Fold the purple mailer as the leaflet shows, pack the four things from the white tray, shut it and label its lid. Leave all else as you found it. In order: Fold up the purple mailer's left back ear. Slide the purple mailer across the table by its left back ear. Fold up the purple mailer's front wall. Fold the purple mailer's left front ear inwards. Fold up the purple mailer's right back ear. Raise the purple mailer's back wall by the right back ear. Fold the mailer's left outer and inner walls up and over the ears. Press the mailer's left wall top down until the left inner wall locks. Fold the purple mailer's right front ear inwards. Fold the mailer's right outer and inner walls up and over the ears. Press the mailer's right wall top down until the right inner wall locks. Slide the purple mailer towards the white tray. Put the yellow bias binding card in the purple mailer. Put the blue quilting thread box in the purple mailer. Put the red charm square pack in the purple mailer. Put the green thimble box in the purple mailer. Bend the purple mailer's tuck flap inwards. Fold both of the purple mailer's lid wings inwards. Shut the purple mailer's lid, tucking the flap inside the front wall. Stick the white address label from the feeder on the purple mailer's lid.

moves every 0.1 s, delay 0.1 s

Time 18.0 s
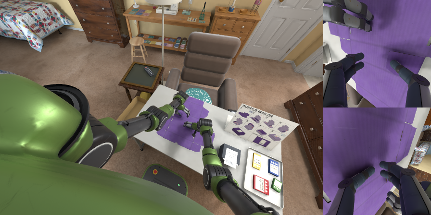C557 R555732355442571541430431519010t500487645i512514647m488514647e563650256 L550727379545587479421549537056t500537645i512464646m488464646e494632321

L484484508504500509500t500495500i500505500m500505500
L480485510505500510500t500495500i500505500m500505500
L477490511505500511500i500505500m500505500
L475494512505500511500t500495500i500505500m500505500
L475498512505500512500t500496500i500505500m500505500
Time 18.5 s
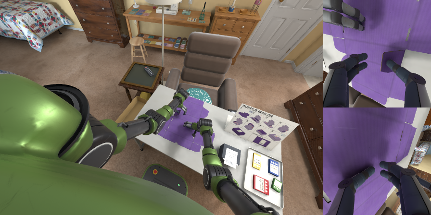C557 R555732355442571541430431519010t500487645i512514647m488514647e563650256 L543721382533593485416537539042t500530645i512471646m488471646e492636317

L473503512505500511500t500496500i500505500m500505500
L471508512505500510500t500496500i500505500m500505500
L474510509504500508500t500496500i500505500m500505500
L483507506t500496500i500505500m500505500
Lt500496500i500505500m500505500
